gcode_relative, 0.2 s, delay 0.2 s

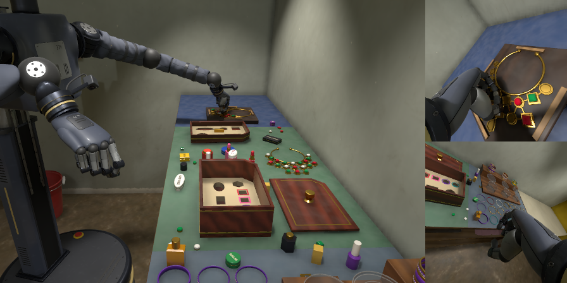R 478 -364 982, 5 -2 -100, 96 -26 5, 16, tips 17 25 106, 17 68 108, 6 44 74, -10 40 66, -21 39 60. L 539 680 807, 1 5 -100, -20 -98 -5, 4, tips 17 -31 106, 18 -57 108, 7 -44 67, -10 -42 60, -21 -40 54. Base. Camera 803 -834 1290, -19 90 -39, 98 22 2

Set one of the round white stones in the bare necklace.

T1 G91 G1 X0.0 Y0.0 Z0.0 A0.0 B0.0 C0.0 S15.7
T2 G91 G1 X-1.2 Y0.7 Z3.0 A0.0 B0.0 C0.0 S11.1
T2 M100 (thumb) 0.0 2.3 -0.7
T2 M100 (index) 0.0 -3.2 0.1
